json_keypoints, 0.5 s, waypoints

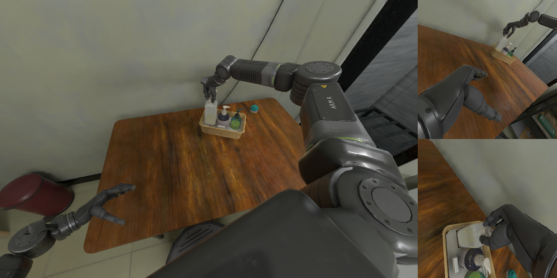R 633 -349 210, -2 -5 -100, 99 14 -3, 25, tips 15 26 125, 21 64 126, 4 68 126, -12 60 121, -27 62 110. L 326 155 119, -39 -82 -42, -90 43 0, 96, tips 15 13 123, 21 -104 125, 4 -106 125, -12 -107 122, -28 -104 102. Base. Head -28 50. Camera 70 -36 659, 55 -30 -78, -47 -88 1
{"right": {"points": [635.4, -343.2, 329.6, 610.4, -351.8, 210.5, 654.7, -345.8, 209.1], "thumb": [15.0, 26.0, 124.8], "index": [20.8, 63.7, 125.8], "middle": [3.6, 67.9, 126.1], "ring": [-12.3, 59.6, 121.1], "little": [-27.2, 61.7, 109.6]}, "left": {"points": [371.9, 253.8, 170.0, 273.1, 180.2, 119.4, 378.0, 130.6, 119.5], "thumb": [15.1, 12.7, 122.6], "index": [20.7, -103.8, 124.8], "middle": [3.6, -106.4, 125.0], "ring": [-12.3, -106.5, 122.0], "little": [-28.4, -104.3, 102.3]}, "base": [0.0, 0.0, 0.000], "head": [-0.488, 0.871]}

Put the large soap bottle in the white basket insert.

{"right": {"points": [633.7, -343.7, 320.9, 611.5, -351.9, 201.5, 651.8, -345.9, 200.6], "thumb": [14.7, 30.2, 123.5], "index": [20.8, 63.0, 125.7], "middle": [3.8, 65.8, 124.7], "ring": [-12.3, 59.5, 121.1]}, "left": {"points": [372.1, 254.1, 170.0, 273.6, 180.2, 119.1, 378.5, 130.7, 120.0], "thumb": [15.1, 12.9, 122.6], "index": [20.7, -104.9, 123.8], "middle": [3.7, -106.4, 125.1], "ring": [-12.2, -106.5, 122.1], "little": [-28.4, -104.5, 102.3]}, "base": [0.0, -0.1, 0.000]}
